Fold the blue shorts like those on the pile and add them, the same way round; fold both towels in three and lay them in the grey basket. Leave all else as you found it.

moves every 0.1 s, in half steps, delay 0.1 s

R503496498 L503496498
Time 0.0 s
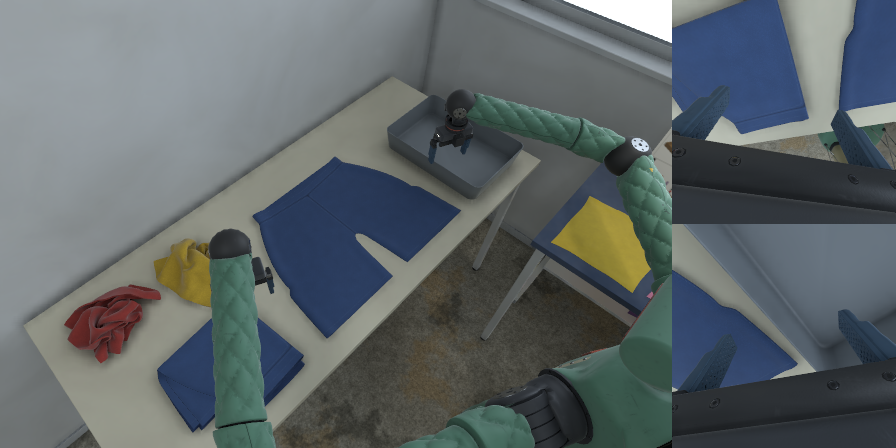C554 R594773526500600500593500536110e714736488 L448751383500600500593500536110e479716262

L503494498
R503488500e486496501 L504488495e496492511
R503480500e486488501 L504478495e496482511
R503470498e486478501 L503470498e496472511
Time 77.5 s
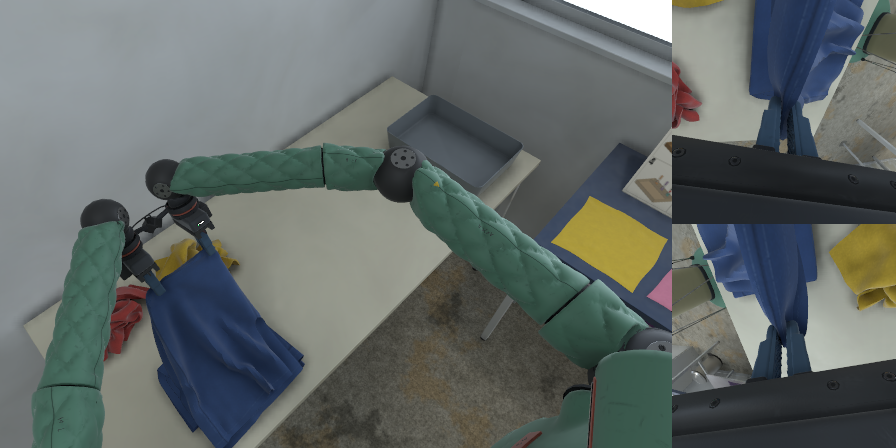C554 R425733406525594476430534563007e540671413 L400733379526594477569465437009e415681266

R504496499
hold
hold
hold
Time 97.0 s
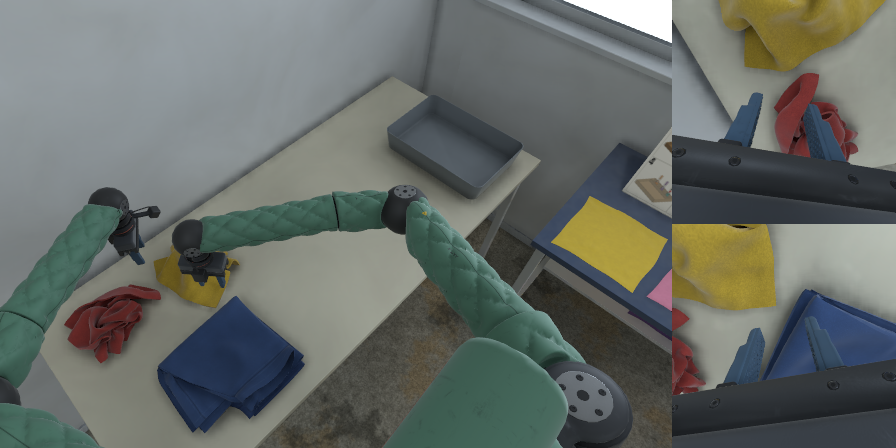C554 R419771404500600500600500492045e545709418 L366766424500600500526500404046e361687298

R493504500500502500500 L500508507500498500500
R486512501500506500500 L499518516500496500497
R478520501500508500500 L500528523500496500500
R476524505500508500497 L498536524501496502500e526524551
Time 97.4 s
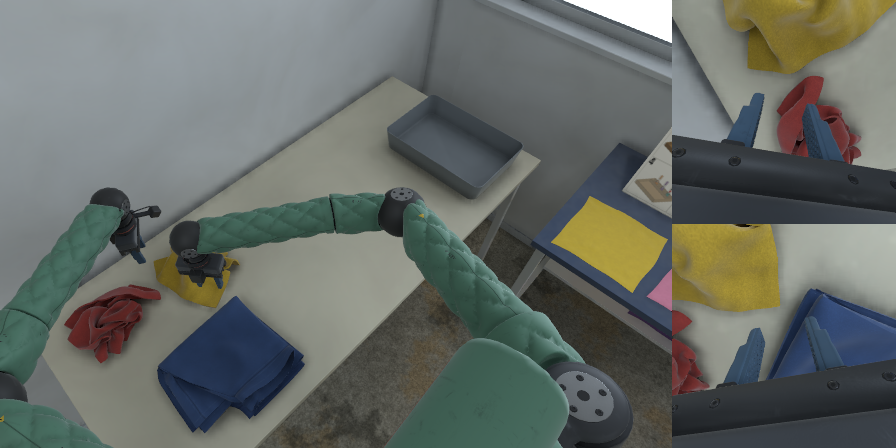C554 R416773404500600500599500489045e543710417 L366769426501600500528500404043e363689300

R478526504500508500500 L497538522501496502500
R481528502501510502500 L498534521501494502497
R483528500501510502497 L499536516500494500500
R486530501500508503500e472522479 L501536514500496500500
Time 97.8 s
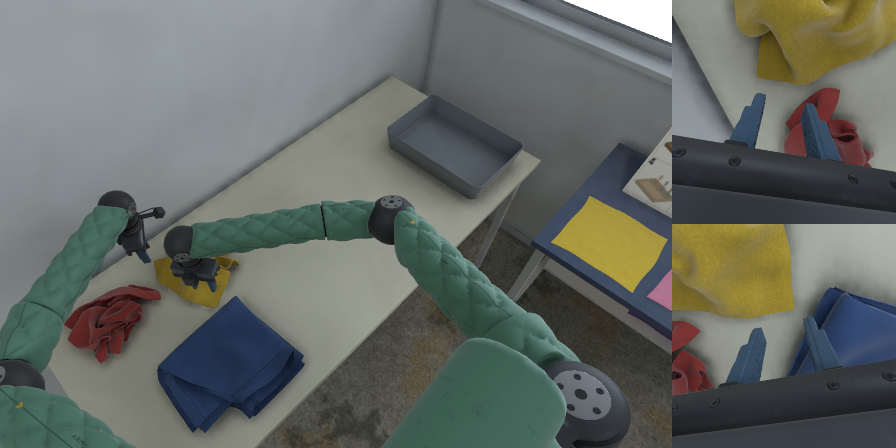C554 R411780405500600500598500482040e538713414 L365778432500600500532500405040e366692306

R488532501501508502500e473518480 L500538513501496502500
R493532500500510500497e477522480 L499538508501494502496
R497534500500510500500e477526480 L501538504
R500534500 L502538503500496500500
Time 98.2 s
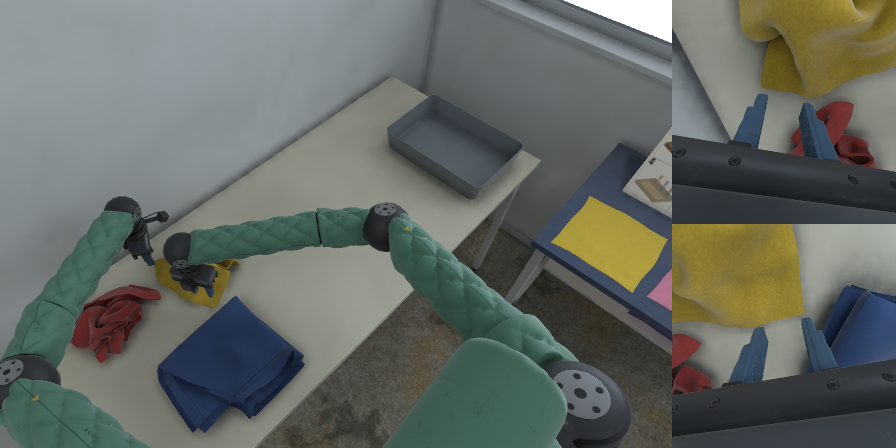C554 R408788406500600500597500475037e535717411 L364787434500600500535500406036e369697310

R502536499 L504540499
R502538499 L503538498
R502542499 L502540499
R503538498 L502536499
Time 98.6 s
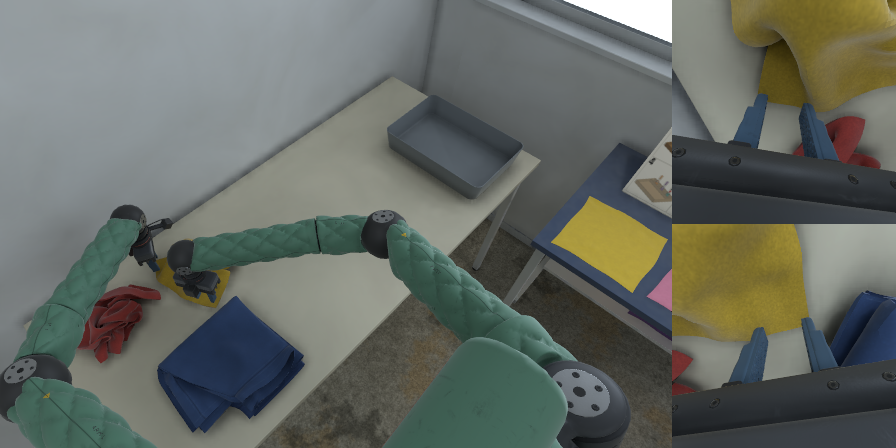C554 R408796406500600500596500474037e534721409 L364797434500600500537500407036e371702312

R503528498 L502526499e523524528
R503516498 L503516498
R503506498500502500500
hold
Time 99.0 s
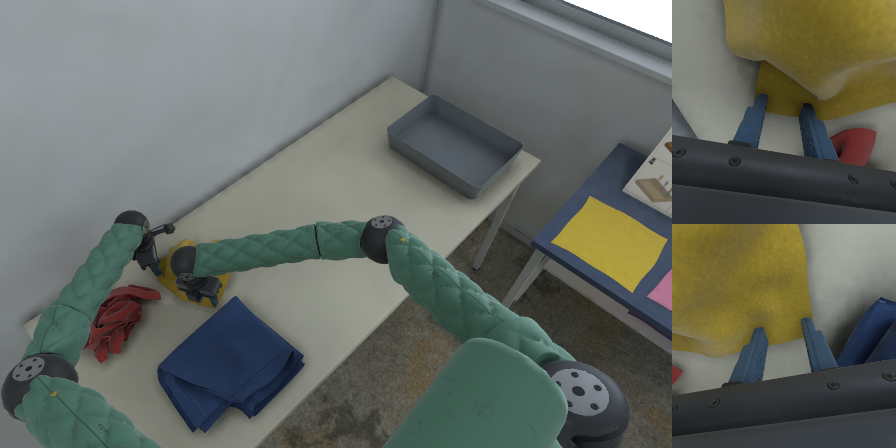C554 R408802406500600500596500473038e533725408 L364802434500600500537500407036e372705313

hold
hold
R503504498499500498495 L503502498500500500496
R502504499
L503502498500500500495
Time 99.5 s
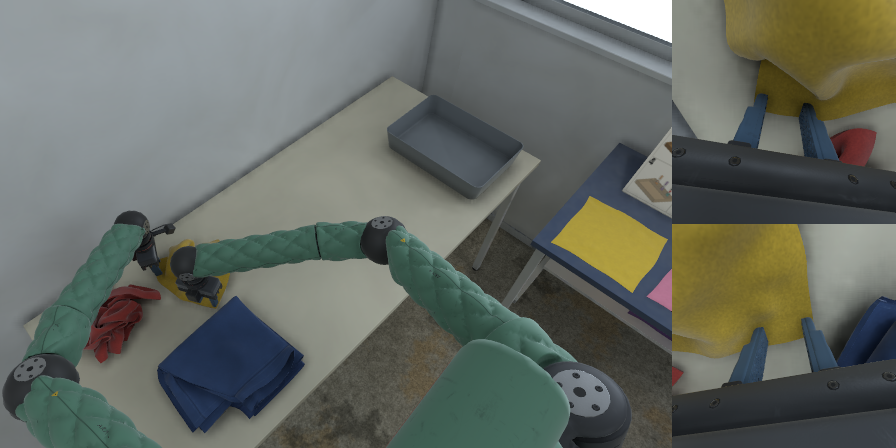C554 R408802406500600500596500473033e533725408 L364802434500600500537500407036e372705314

hold
R504504499500500500496 L503502498500500500496
hold
R503504500499500498494 L504502495500500500494
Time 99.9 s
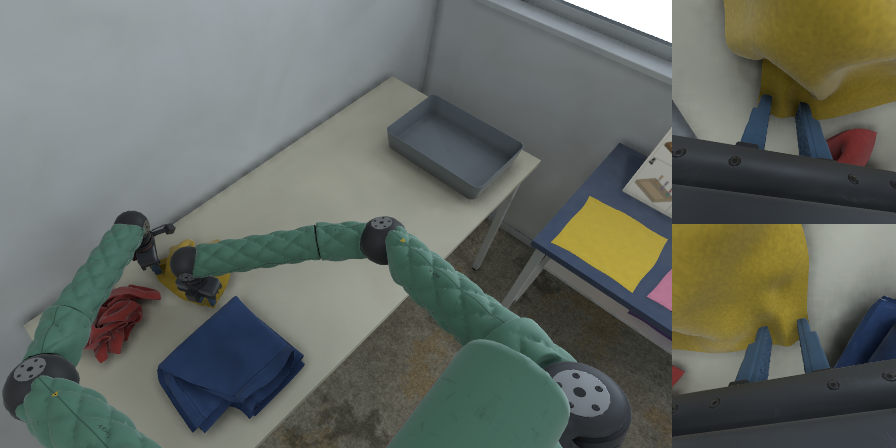C554 R407802406499600501596501473029e533725407 L364802435500600500536500407027e372705314

R502504499
hold
R502504499499500498496 L504502495498500501496
Re484502489
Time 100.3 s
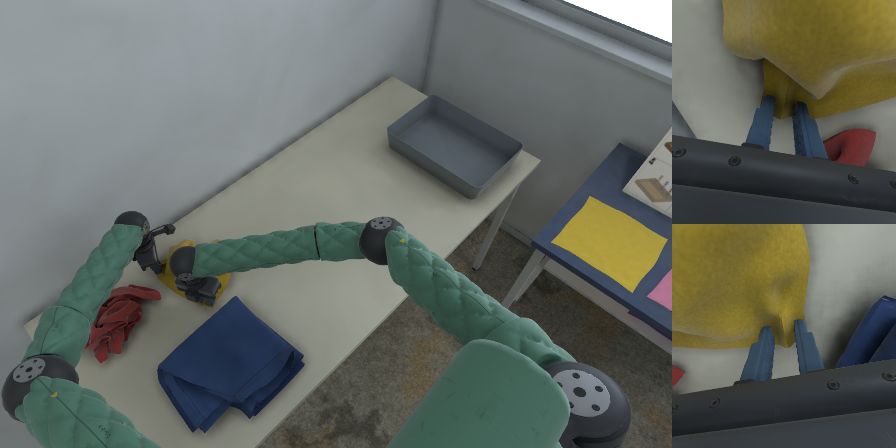C554 R407802406500600500596501473019e533725407 L364802434500600500536500407018e372705313

R503502500500500500495 L504500495500500500496
hold
hold
R503502500497500500496 L504500495500500500496
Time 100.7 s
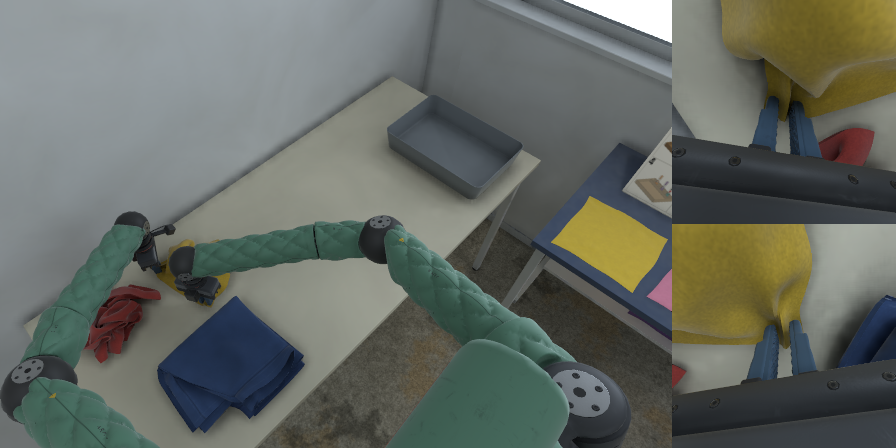C554 R407802406499600501596501473013e532724407 L364802434500600500536500407013e372705313

hold
hold
R502502499500500500497 L503500498498500501497
hold
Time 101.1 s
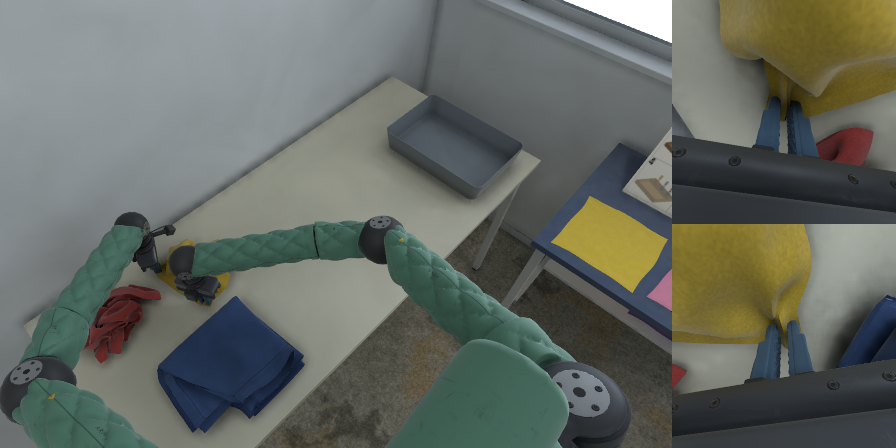C554 R406802406499600500596501473006e532724407 L364802434500600501537500407006e371705312

L504500495
hold
R502502499
R500502500499500498490 L503500498500500500490
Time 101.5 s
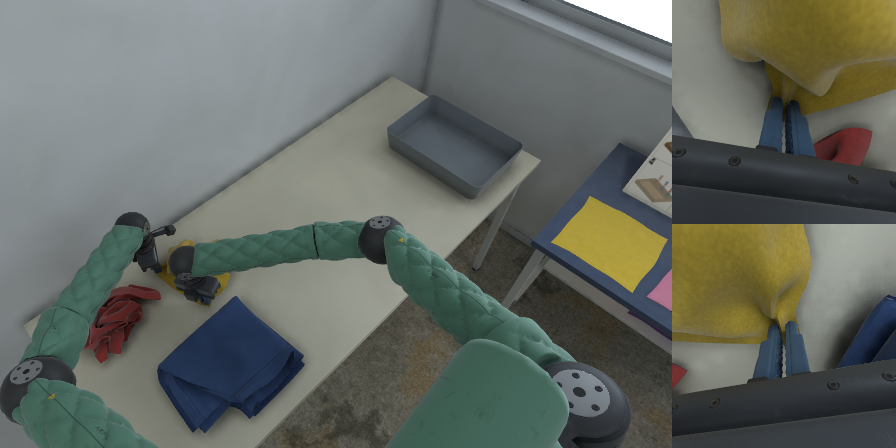C554 R406802406499600500596501473005e532724407 L364802433500600500537500407006e371705312

hold
hold
hold
R504484499500502500500 L503482498500496500500
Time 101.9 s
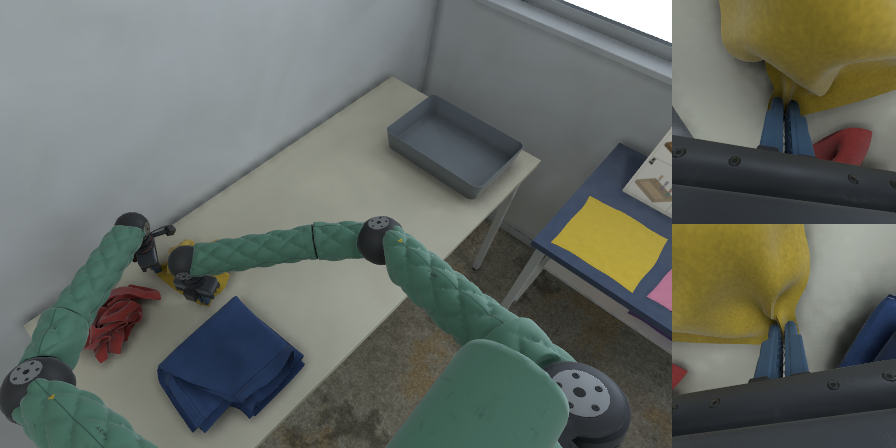C554 R406802406500600500596500473004e531724407 L364802433500600500537500407004e371705312

R506464501500504500500 L504462499500490500500
R507438502500508500500 L507436502500484500500
R508420504500510500500e497468510 L509418506500480500500e506474518
R512414506500508500500e496464511 L509412506500476500500e507470520
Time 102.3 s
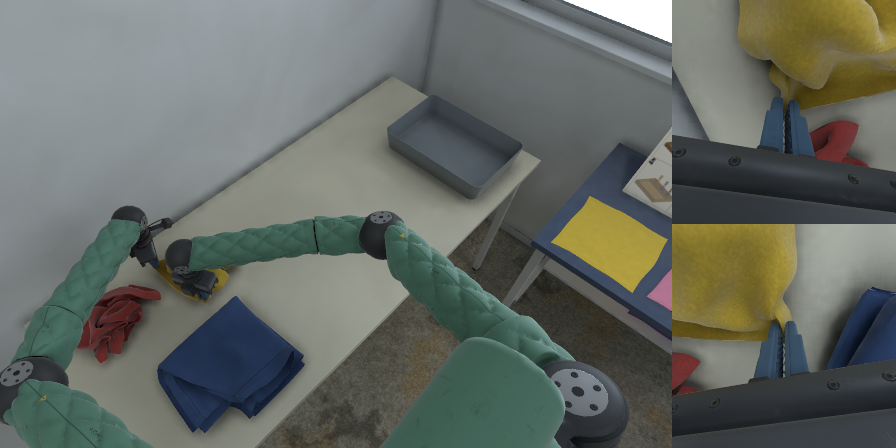C554 R407793407500600500595500469004e533722409 L365793434500600500545500411004e370702311

R513418508500506500500e497468510 L512418506500476500500e511476522
R515422514500502500500e500470510 L514422509500474500500e514480525
R520424520500496500500e504470512 L516424511500472500500e514480525
R525426524500494500500e510470513 L517426510500472500500e512482526
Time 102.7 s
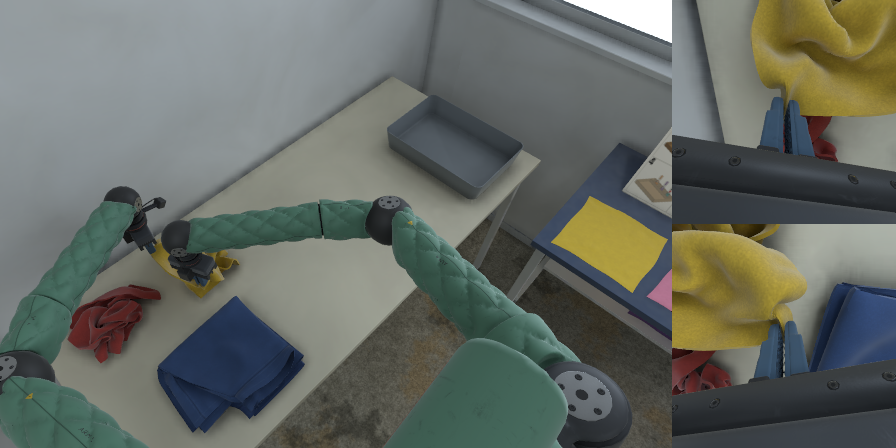C554 R409776409500600500594501467004e536713413 L367776436500600501561501421004e368693310

R530428527499494498500e512470513 L520424510500472500500e514482525
R534428532499494498500e516468515 L524426509500472500500e519482528
R538428534500492500500 L526426511500472500500e516480528
R539430538500492500500 L527430510500472500500e516484528
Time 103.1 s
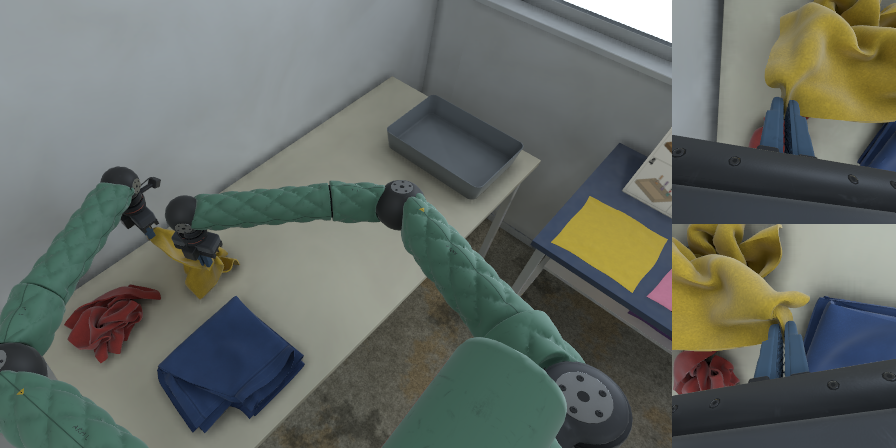C554 R416761416500600500596500472004e542704418 L371761438500600501576501435004e368686311

R539432538500494500500 L527432510500472500500e517484530
R540436537500494500500 L527436510499472498500
R540436537500492500500 L527436512499472498500
R542438539500490500500 L530438513500472500500
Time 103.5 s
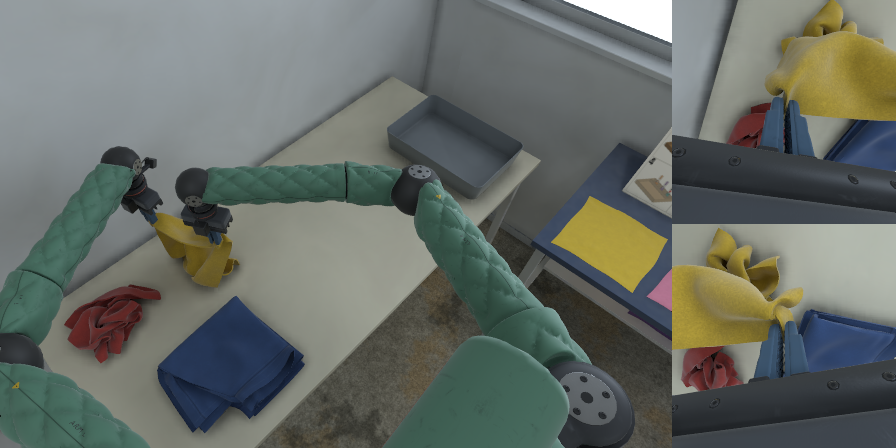C554 R424747425499600500597501477004e550696422 L377747441500600500588500452004e369680313

R542438539502486499500 L532436513501474502500e521482532
R544440539503484500500 L536438511503476500500e520478530
R546440541503484500500e524476509 L540440510503476500500
R548442544503482500500e522472509 L544442512503476500500
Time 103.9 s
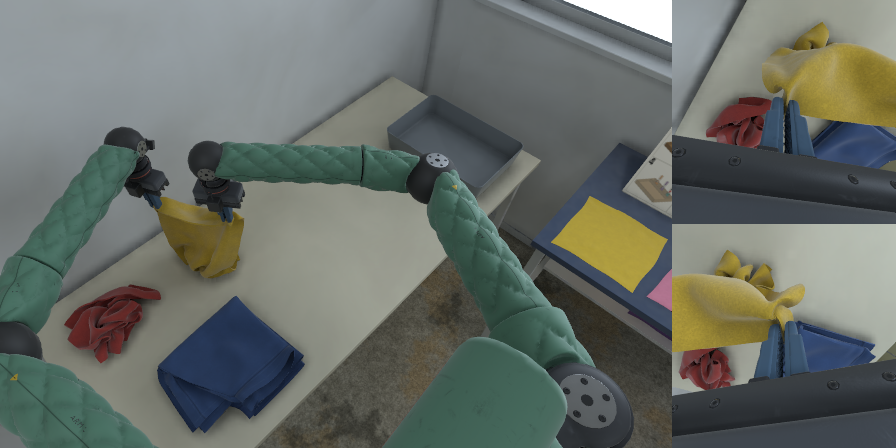C554 R433734433499600502599501487004e559690426 L383734444500600502595501470004e371674315

R548442544504482499500e528472507 L544442512503476500500
R552446546504482499500e528480507 L546446511503476498500
R552446546502482499500 L550442513504476499500
R552448546502482499500 L553448510503476500500
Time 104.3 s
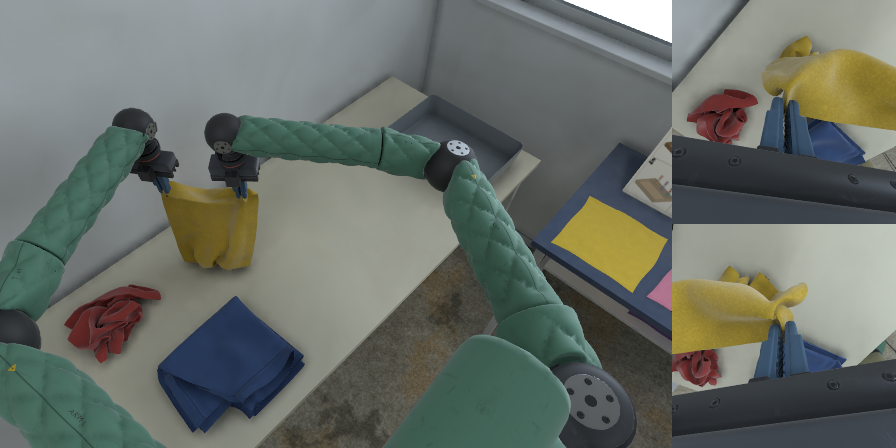C554 R443722443499600504600501500004e568683428 L392722447500600504599501488004e373667318

R553444548503482500500 L554444509503474500500
R552448543503484500500 L553448508502474499500
R551450542503484500500e525476504 L555450506502476499500e523502528
R551448542504482499500 L556448505503476500500e528488534
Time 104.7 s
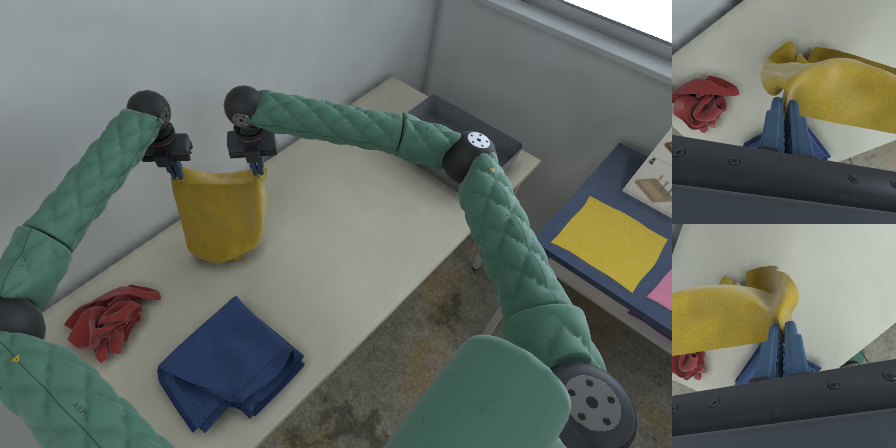C554 R454712454499600505599501513004e577678430 L404712449499600505600501506004e375663321

R550446540504482499500 L556448505503476500500e530478533
R546452535503484500500 L552448503503476500500
R545450536503484500500 L554450502503476500500
R541454532503482500500 L554452499503480500500
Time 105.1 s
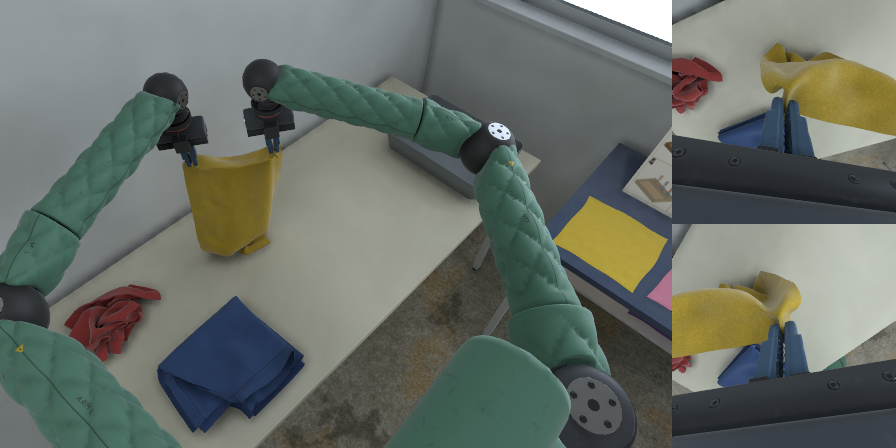C554 R464701462498600508597500526004e586672431 L415701450498600508597501524004e379657324

R542450529504482502500 L556452498504482502500
R542452523505484504500e520484500 L555452494507482502500
R547452520505484504500e527484500 L558450491507484502500e525476524
R548452514505484504500 L559452488504484502500
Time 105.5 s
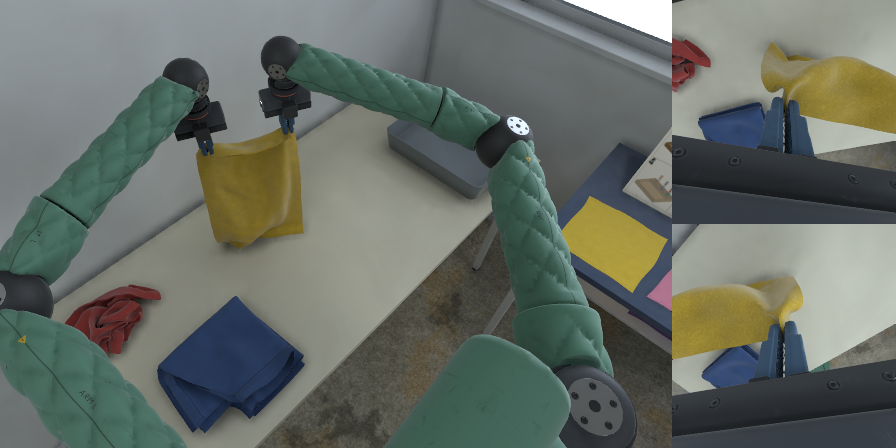C554 R473691469495599510593501538004e594668430 L427691450495599511593501538004e382652326

R550452513505486504500 L562454486504484502500
R550454510504484502500 L564454485504484502500
R549456506504484502500 L564456485504484502500
R552456503505484504500 L566456481505484504500e530474523
